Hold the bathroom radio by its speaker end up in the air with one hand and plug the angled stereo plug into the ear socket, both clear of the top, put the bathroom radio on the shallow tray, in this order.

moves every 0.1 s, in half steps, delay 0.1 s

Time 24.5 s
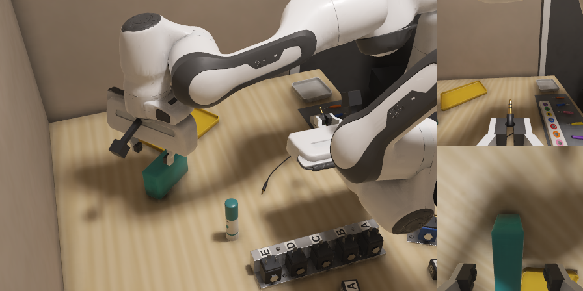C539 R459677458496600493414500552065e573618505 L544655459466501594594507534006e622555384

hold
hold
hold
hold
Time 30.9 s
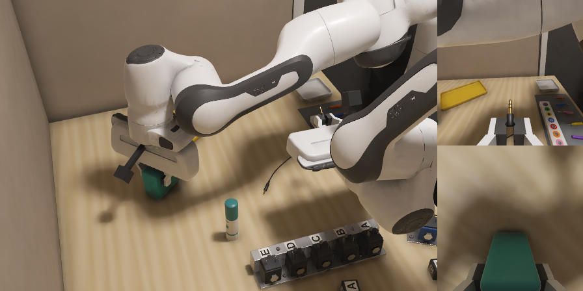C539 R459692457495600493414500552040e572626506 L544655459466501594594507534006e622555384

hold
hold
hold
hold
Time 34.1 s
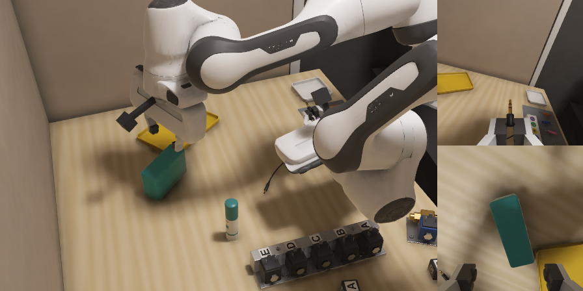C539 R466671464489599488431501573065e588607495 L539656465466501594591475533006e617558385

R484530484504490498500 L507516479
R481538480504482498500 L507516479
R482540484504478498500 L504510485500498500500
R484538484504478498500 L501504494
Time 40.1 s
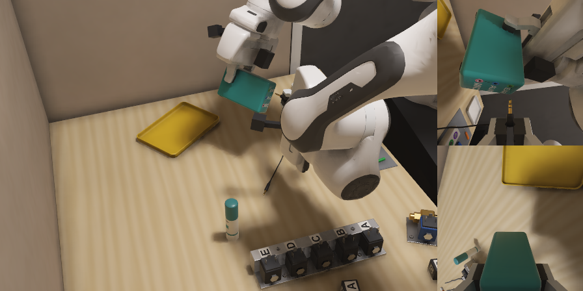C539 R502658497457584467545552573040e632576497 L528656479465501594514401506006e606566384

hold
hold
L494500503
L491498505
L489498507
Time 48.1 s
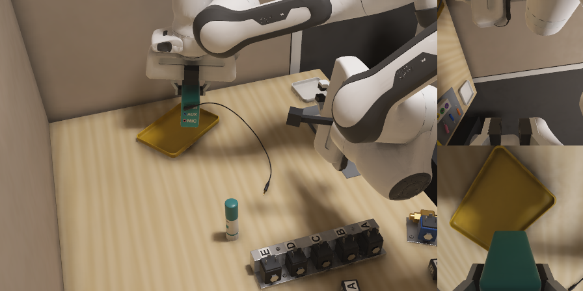C539 R476674508491600498600509501040e598598493 L543645467466501594515401507016e628553386

R476528519507528489500
R478530519507524491500
R482532520505522493500
R489536522503516496500
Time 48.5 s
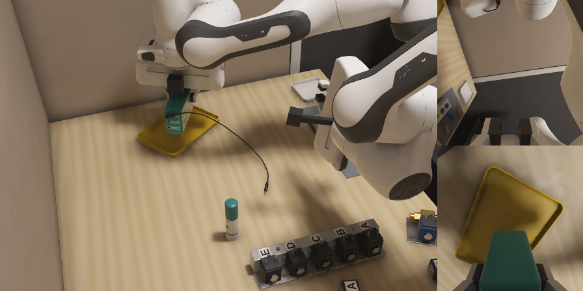C539 R471681513500600505598501481040e589605495 L543645467466501594515401507016e628553386

R497536521502508498500
R500532518502504500500
R502524516
R503518510
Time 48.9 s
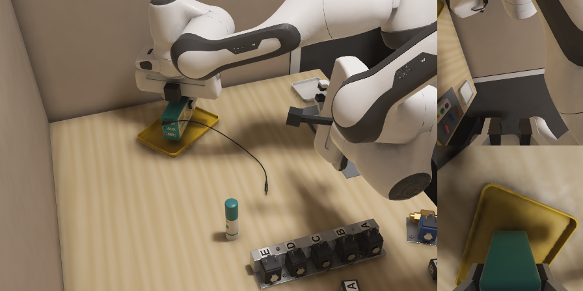C539 R470689517502600507597500474040e585610497 L543645467466501594515401507016e628553386

R502510504
R500504500
R498502498
hold
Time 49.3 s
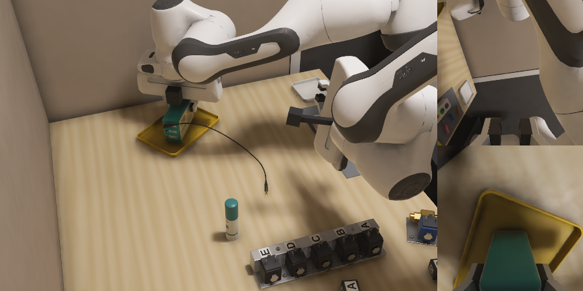C539 R470691518502600507597500474040e585611497 L543645467466501594515401507016e628553386

hold
hold
hold
hold
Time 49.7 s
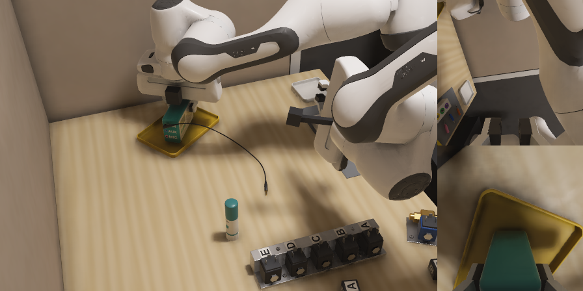C539 R470691518502600506597500474040e584611497 L543645467466501594515401507016e628553386

hold
hold
hold
hold
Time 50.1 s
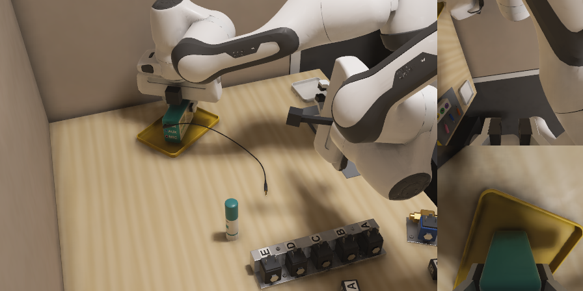C539 R470691518502600506597500474040e584611497 L543645467466501594515401507016e628553386

hold
hold
hold
hold
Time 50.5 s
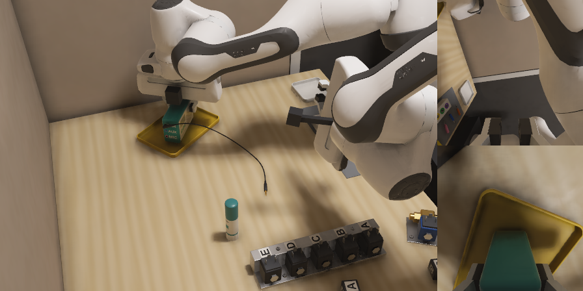C539 R470691518502600506597500474040e584611497 L543645467466501594515401507016e628553386

hold
hold
hold
hold
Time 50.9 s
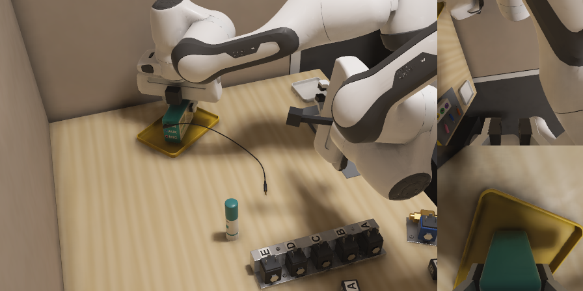C539 R470691518502600506597500474040e584611497 L543645467466501594515401507016e628553386

hold
hold
hold
hold
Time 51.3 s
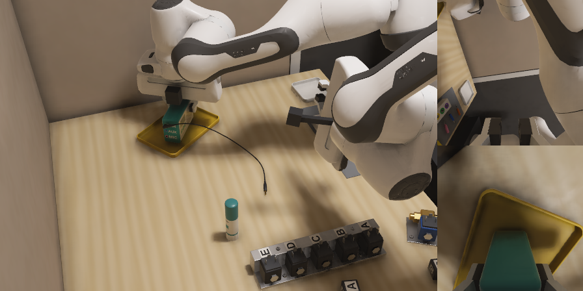C539 R470691518502600506597500474040e584611497 L543645467466501594515401507016e628553386

hold
hold
hold
hold
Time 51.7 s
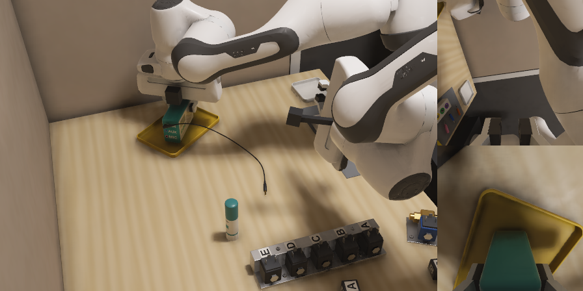C539 R470691518502600506597500474040e584611497 L543645467466501594515401507016e628553386

hold
hold
hold
hold
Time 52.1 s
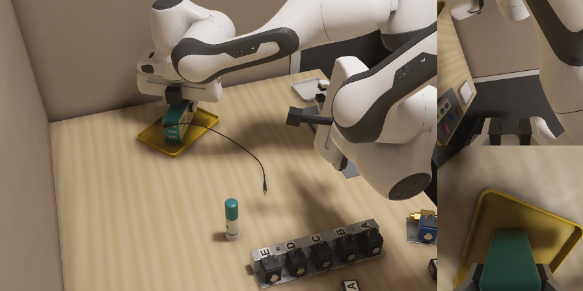C539 R470691518502600506597500474040e584611497 L543645467466501594515401507016e628553386

hold
hold
hold
hold
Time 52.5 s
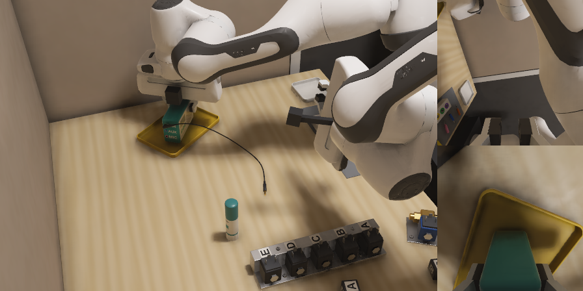C539 R470691518502600506597500474040e584611497 L543645467466501594515401507016e628553386

hold
hold
hold
hold
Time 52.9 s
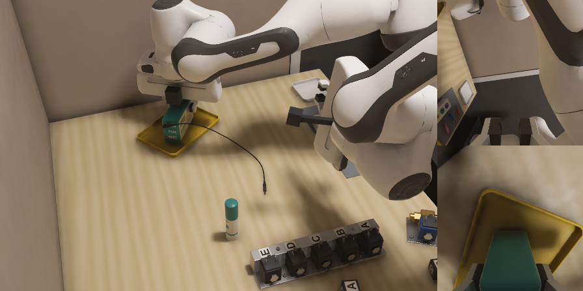C539 R470691518502600506597500474040e584611497 L543645467466501594515401507016e628553386

hold
hold
hold
hold
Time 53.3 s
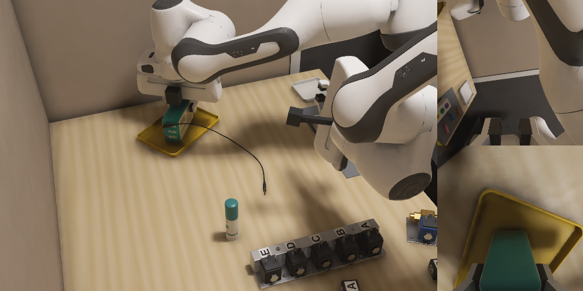C539 R470691518502600506597500474040e584611497 L543645467466501594515401507016e628553386

hold
hold
R500500500500500500514
R500502500
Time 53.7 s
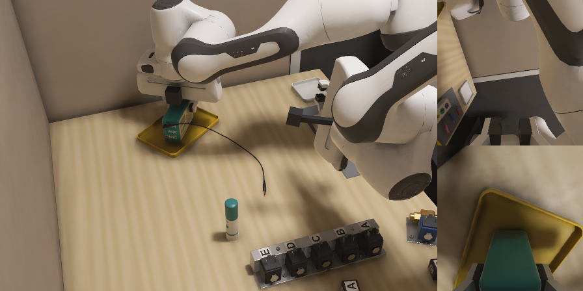C539 R470691518502600506597500474040e584611497 L543645467466501594515401507016e628553386

hold
hold
R500500500502500500516
R500492500
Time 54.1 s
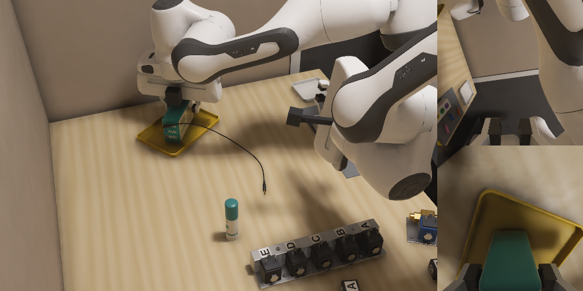C539 R470691518502600506597500474064e584611497 L543645467466501594515401507016e628553386

R500480500
R498464498
R499454496
R499442496
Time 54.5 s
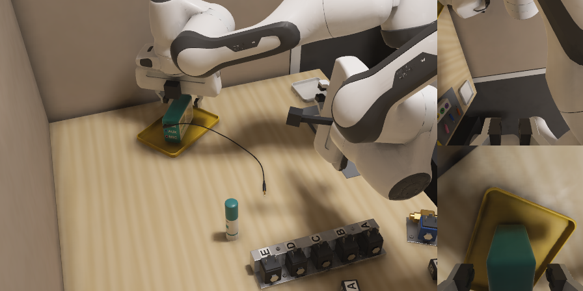C539 R470686517502600507597500474070e585610497 L543645467466501594515401507016e628553386

R500428498
R498426498
R500434498
R500450500
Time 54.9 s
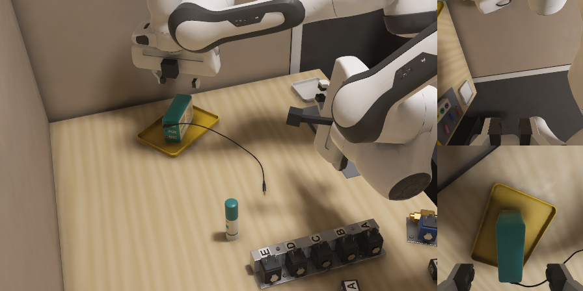C539 R469670517501600507597500474070e586603498 L543645467466501594515401507016e628553386

R500464500
R500480500
hold
R500498498
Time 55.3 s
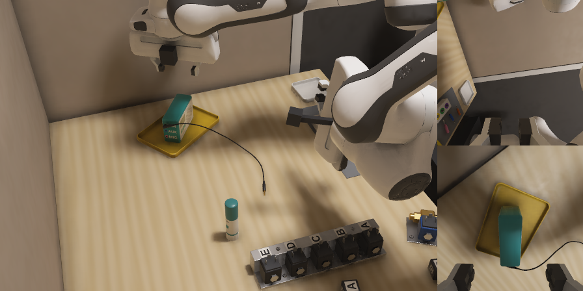C539 R470664517502600507597500474070e587600499 L543645467466501594515401507016e628553386

hold
hold
hold
hold
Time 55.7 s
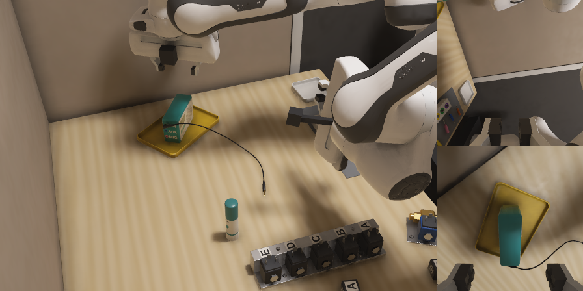C539 R470663517502600507597500474070e587600499 L543645467466501594515401507016e628553386

hold
hold
hold
hold
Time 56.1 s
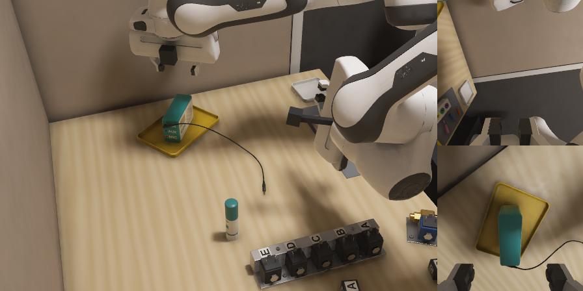C539 R470664517502600507597500474070e587600499 L543645467466501594515401507016e628553386

hold
hold
hold
hold
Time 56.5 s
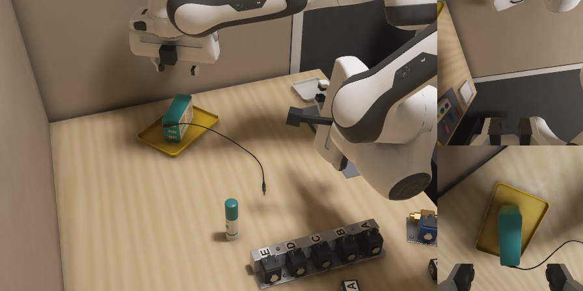C539 R470664517502600507597500474070e587600499 L543645467466501594515401507016e628553386

hold
hold
hold
hold
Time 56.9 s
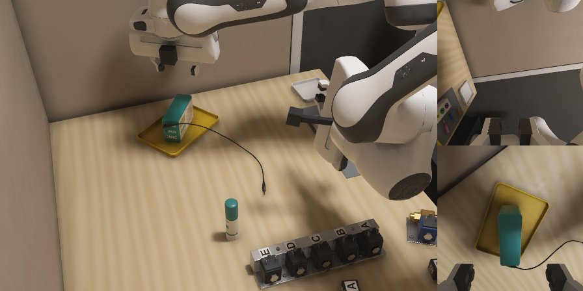C539 R470664517502600507597500474070e587600499 L543645467466501594515401507016e628553386

hold
hold
hold
hold
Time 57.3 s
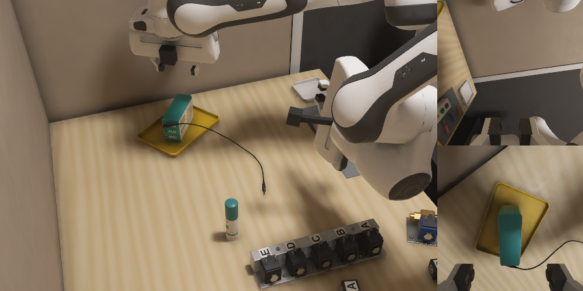C539 R470664517502600507597500474070e587600499 L543645467466501594515401507016e628553386

hold
hold
hold
hold
